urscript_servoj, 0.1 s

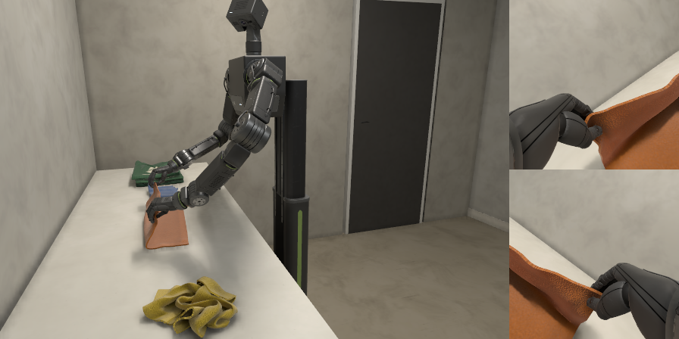R joints -4 36 -29 92 -16 -9 61, 481 -203 910, 41 27 -87, 88 13 45, 0, tips 12 39 102, 17 50 105, 4 50 105, -11 44 102, -24 45 92. L joints 36 53 -91 87 -73 -27 154, 488 206 910, 37 -36 -86, -87 18 -45, 0, tips 15 -40 102, 19 -52 106, 5 -47 105, -10 -42 102, -23 -44 92. Torso joints 934. Base. Camera 480 1436 1372, -27 -93 -24, -96 29 -2
servoj([-0.0676, 0.6256, -0.5126, 1.6001, -0.2858, -0.1613, 1.0640]) # right
rq_move(255) # right
set_thumb([0.012, 0.039, 0.102]) # right
set_index([0.017, 0.050, 0.105]) # right
set_middle([0.004, 0.050, 0.105]) # right
set_ring([-0.011, 0.044, 0.102]) # right
set_little([-0.024, 0.045, 0.092]) # right
servoj([0.6344, 0.9244, -1.5915, 1.5203, -1.2776, -0.4724, 2.6938]) # left
rq_move(255) # left
set_thumb([0.015, -0.040, 0.102]) # left
set_index([0.019, -0.052, 0.106]) # left
set_middle([0.005, -0.047, 0.105]) # left
set_ring([-0.010, -0.042, 0.102]) # left
set_little([-0.023, -0.044, 0.092]) # left
set_torso([0.934])
set_base([0.000, 0.000, 0.0000])

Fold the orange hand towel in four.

servoj([-0.1800, 0.5980, -0.4397, 1.6416, -0.3332, -0.1308, 1.0464]) # right
set_thumb([0.018, 0.070, 0.080]) # right
set_index([0.016, 0.028, 0.094]) # right
set_middle([0.004, 0.038, 0.100]) # right
set_little([-0.023, 0.045, 0.092]) # right
servoj([0.5790, 0.9526, -1.6025, 1.5730, -1.2970, -0.5315, 2.6804]) # left
set_thumb([0.018, -0.071, 0.080]) # left
set_index([0.017, -0.025, 0.094]) # left
set_middle([0.004, -0.036, 0.099]) # left
